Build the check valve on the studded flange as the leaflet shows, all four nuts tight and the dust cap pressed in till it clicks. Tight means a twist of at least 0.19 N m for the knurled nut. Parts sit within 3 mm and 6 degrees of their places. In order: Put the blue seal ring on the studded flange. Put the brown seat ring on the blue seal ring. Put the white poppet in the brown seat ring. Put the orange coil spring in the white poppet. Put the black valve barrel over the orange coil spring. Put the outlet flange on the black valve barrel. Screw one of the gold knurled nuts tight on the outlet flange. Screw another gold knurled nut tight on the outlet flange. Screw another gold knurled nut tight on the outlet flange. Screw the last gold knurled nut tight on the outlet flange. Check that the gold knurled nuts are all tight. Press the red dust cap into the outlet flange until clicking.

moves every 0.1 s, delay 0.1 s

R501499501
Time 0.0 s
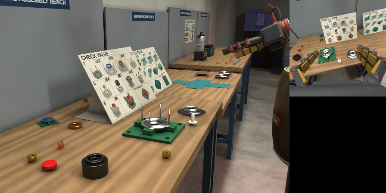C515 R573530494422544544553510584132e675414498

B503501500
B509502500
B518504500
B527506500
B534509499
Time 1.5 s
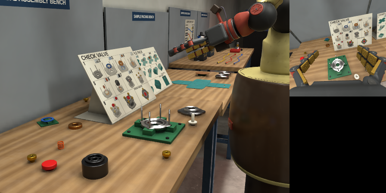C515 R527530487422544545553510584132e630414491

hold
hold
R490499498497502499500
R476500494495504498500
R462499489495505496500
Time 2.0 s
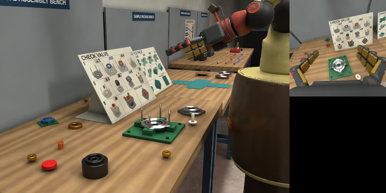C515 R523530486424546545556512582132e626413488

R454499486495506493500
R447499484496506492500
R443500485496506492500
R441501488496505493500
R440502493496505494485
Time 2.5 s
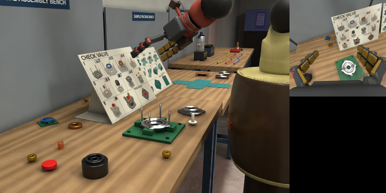C515 R495531478436559550567509574132e601411474

R441504498496505496500
R440505501497505498469
R440507505497505501500
R441509508496505502460
R442511512496505502460
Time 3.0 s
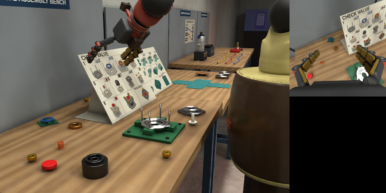C515 R459536479445565552575511565117e573418467

R443511515495505501460
R444514518493505499460
R446515521490504496500
R449518524488504493500
R452518526487504491500e450526517
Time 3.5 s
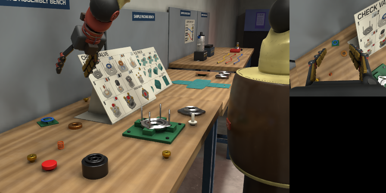C515 R430546489457577546583514555073e547428470

R458519527486504488500e453532521
R464518526485503487500
R469519524485502488500
R474521521487502489500
R477522519488503490500
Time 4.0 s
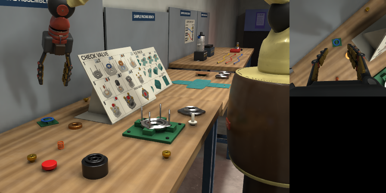C515 R413556500477593529588507547072e525445481

R480524517489503491500
R482528516491503492500
R485533514492503493500
R489538511494503495500
R493541508495503497500
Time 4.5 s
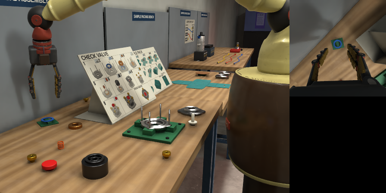C515 R403575508494599514592499540072e510473490

R497535505
R500525502499502501500
R502511500
hold
hold
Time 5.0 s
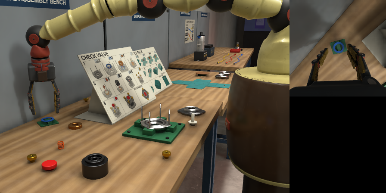C515 R402584509495599513592500538072e507485492

hold
hold
hold
hold
R504496501
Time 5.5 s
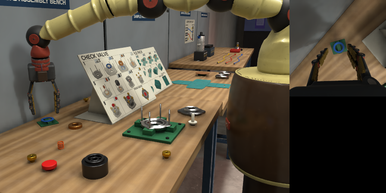C515 R402585509495599513592500538072e507485492

R505496501
R504496501
hold
hold
hold
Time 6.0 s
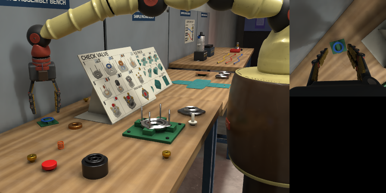C515 R402584509495599513592500538072e507484492

R504503501
R506507501
R506511501
R503510502
R503511502
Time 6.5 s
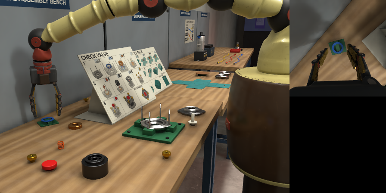C515 R403589509495599513592500538072e507486492

R502509502
R502505501
hold
hold
R503498501500500500465
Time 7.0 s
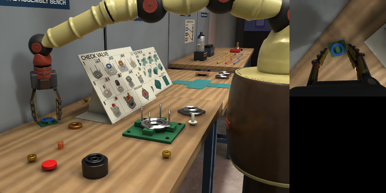C515 R403592509495599513592500538072e507489492

R503498501e498519501
Re498518501
hold
hold
hold
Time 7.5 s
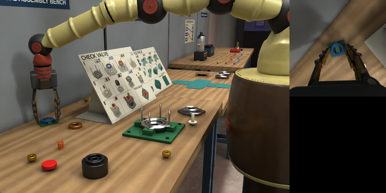C515 R403592510495599513592500538052e507489492

hold
hold
hold
R503498500500500500497
hold
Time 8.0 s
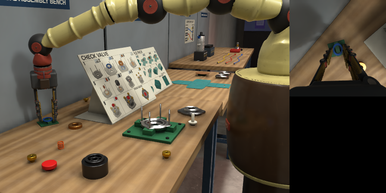C515 R403592510495599513592500538038e507490492

hold
R503498501500500501496
R503498501500500501490
R503498501500500500504
R503499500500500500503
hold
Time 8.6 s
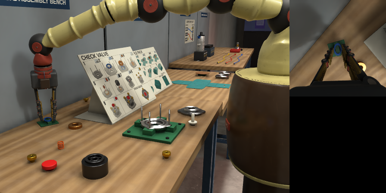C515 R403591510495599513592500538029e507489492

hold
hold
R503499501500500500535
hold
hold
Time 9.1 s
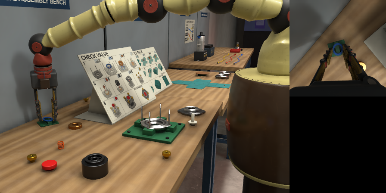C515 R403591509495599513592500538038e507489492

hold
hold
hold
hold
hold
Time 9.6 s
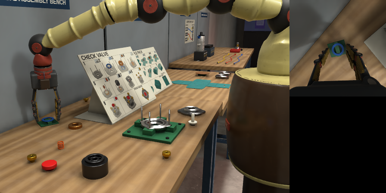C515 R403592510495599513592500538072e507489492

R502497500
R503490499
R503482498
R504478498
R504482498
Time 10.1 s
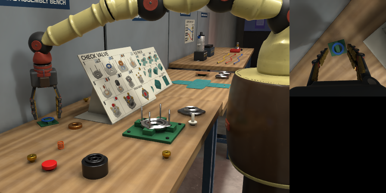C515 R403587509494599513592500538072e508484492

R503489499
hold
hold
R502498501
hold
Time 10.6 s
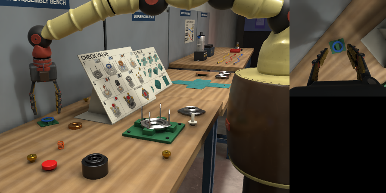C515 R403585508495599513592500538072e508483491

hold
R503505502
R502513503
R502518504
R501515504
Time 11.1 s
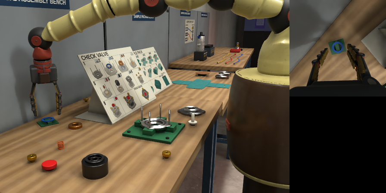C515 R403588509495599513592500538072e507487492

R502508503
R503501501
hold
R503497500500500500465
hold
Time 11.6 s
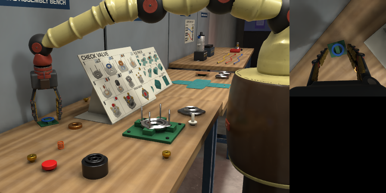C515 R403592510495599513592500538072e507489492

hold
hold
hold
hold
hold
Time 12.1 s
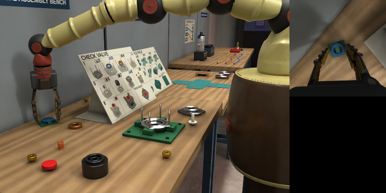C515 R403592510495599513592500538052e507490492

hold
hold
hold
hold
hold
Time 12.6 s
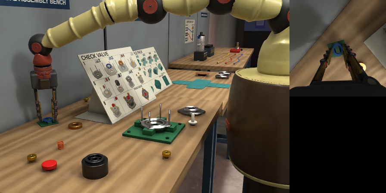C515 R403592510495599513592500538037e507490492

R507488497
R511477493500499500500
R520468484500498501500
R530470475500498500500
R538471466
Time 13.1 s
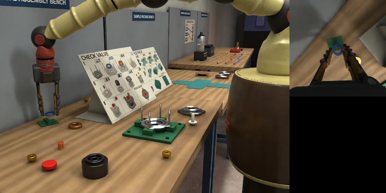C515 R412580502494599513592501540037e512470489

R542474463500499499500
R546477463499498499500
R550479467
R555481471499499499500
R558483475500498499500
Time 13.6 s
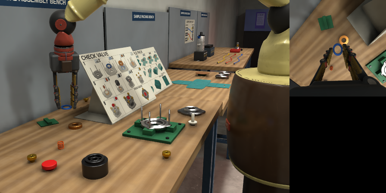C515 R438570484492599513590501543037e528443480

R561485480500498498500
R562486484500498498500
R563488490500498498500
R565490495499498498500
R565492501499498499500
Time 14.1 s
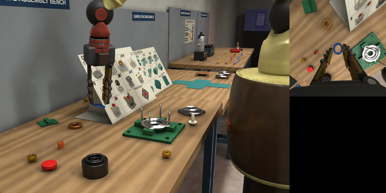C515 R471564478492599512589501546037e549423476

R565494507500498499500
R564496513
R562498518500499498500
R557502519500499498500
R550505518500498499500
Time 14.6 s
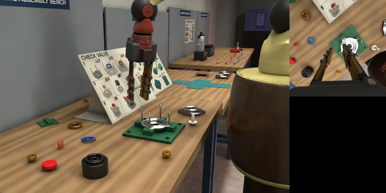C515 R500563484492599512587501549037e570412479

R535509514500498499500
R522512509
R510509504
hold
R501499501
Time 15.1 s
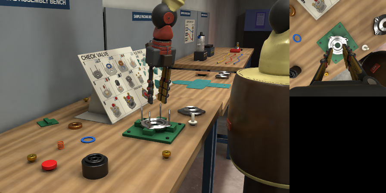C515 R510568488493599512586500550037e573412481

hold
hold
hold
hold
R500499502
R499499502
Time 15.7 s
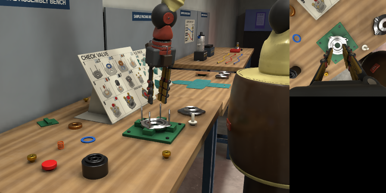C515 R510568488493599512586500550037e573412481

hold
hold
hold
R498487499502499501500
R492478498505499503500
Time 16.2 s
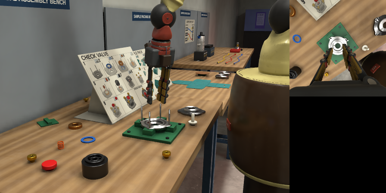C515 R509567488493599513586500551037e573411481

R480478495511499506500e501496487
R468486491516499509506
R452495486518499511500
R443503484516498510523
R439509482510498507500
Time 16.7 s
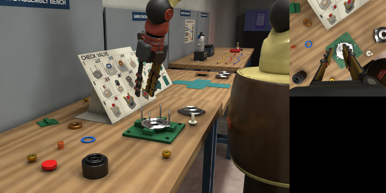C515 R490561482479590537585499553037e568417471

R439513482502498503529
R443517482493498497500
R449521484485498492500
R457523486480498489500
R465524489478498488500
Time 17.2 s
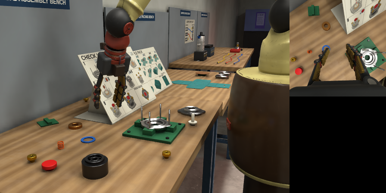C515 R461572473486596524584498555066e544429469

R473530491480498489500
R479535492483498491500
R488534495489498495500
R495525498494499499500
R500513500
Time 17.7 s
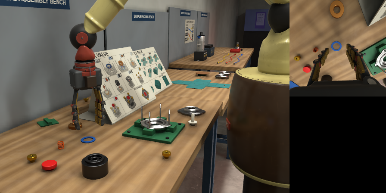C515 R452587469501600501582499557066e528445475

hold
hold
hold
hold
hold
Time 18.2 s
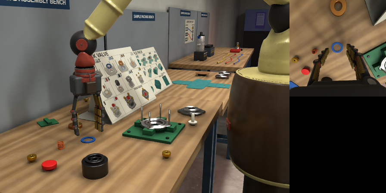C515 R452589469500600500582500557066e527446475

R501505500
R501510499
R501512499
R500509500
R500506500
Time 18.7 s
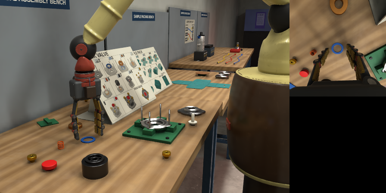C515 R451594469500600500582500557066e525449475

R501504501
R501502501
R501502501
R501501501
hold
